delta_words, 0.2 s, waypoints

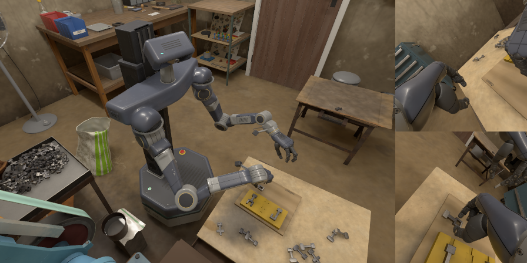R 289 918 615, 0 100 0, 64 0 77, 11, tips 15 29 124, 15 65 125, 6 44 74, -10 41 66, -21 39 59. L 433 842 710, 25 91 -34, -53 42 74, 36, tips 13 -22 124, 22 -62 126, 5 -84 125, -9 -41 59, -21 -38 54. Base. Camera 1424, -1 67 74, 100 2 0

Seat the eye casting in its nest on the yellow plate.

R right 4 down 13 away 13 cw 4t500500500i500500500m500500500r500500500l500500500 Lt500500500i500501500m500500500r500500500l500500500 B500500500
